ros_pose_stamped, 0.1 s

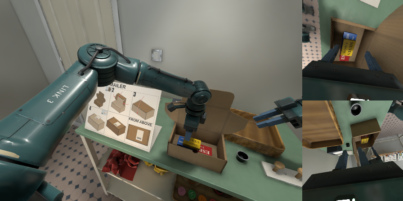R 609 -222 197, 2 70 -71, -100 1 -1, 32. L 531 26 132, 22 2 -97, 97 0 22, 80. Base. Camera 113 34 508, 79 33 -51, 38 -92 0
right_pose: {position: {x: 0.6092, y: -0.2223, z: 0.1966}, orientation: {x: -0.653, y: 0.657, z: 0.262, w: 0.272}}
right_gripper: {position: 0.0320}
left_pose: {position: {x: 0.5306, y: 0.0264, z: 0.1322}, orientation: {x: 0.704, y: 0.702, z: 0.085, w: 0.074}}
left_gripper: {position: 0.0800}
base: {forward: 0.0000, left: 0.0000, turn_left: 0.000}

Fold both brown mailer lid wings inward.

right_pose: {position: {x: 0.6092, y: -0.2222, z: 0.1969}, orientation: {x: -0.653, y: 0.657, z: 0.261, w: 0.272}}
left_pose: {position: {x: 0.5314, y: 0.0696, z: 0.1596}, orientation: {x: 0.695, y: 0.693, z: 0.147, w: 0.127}}
base: {forward: -0.0001, left: 0.0001, turn_left: 0.000}
